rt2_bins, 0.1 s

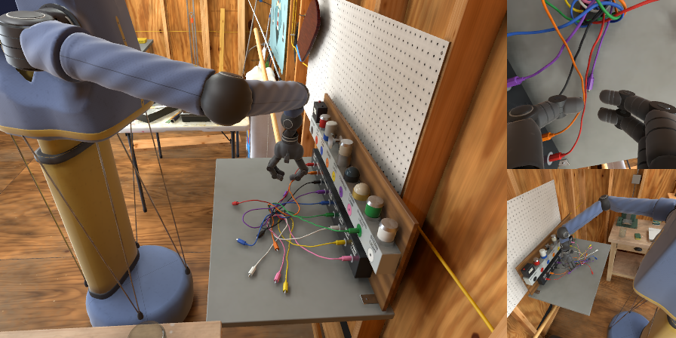R 729 126 83, -1 6 -100, -100 0 1, 21, tips 0 -23 158, 15 21 160, -15 21 160. Base. Camera 874 -969 837, -21 81 -54, 97 26 1

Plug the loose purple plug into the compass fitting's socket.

0 120 125 127 129 127 122 219 128 128 128 128 128 128 128 128 128 128 128 128
